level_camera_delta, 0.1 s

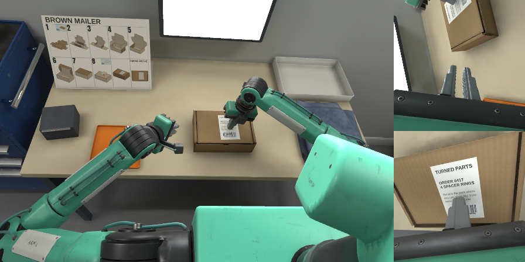R 199 834 570, -19 98 -1, 98 19 3, 0. L -17 737 482, 43 63 64, -35 77 -53, 12. Base. Camera 1733, 7 84 54, 100 -8 0

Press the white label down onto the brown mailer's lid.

R500503476500500500501 L500499499 B500500500
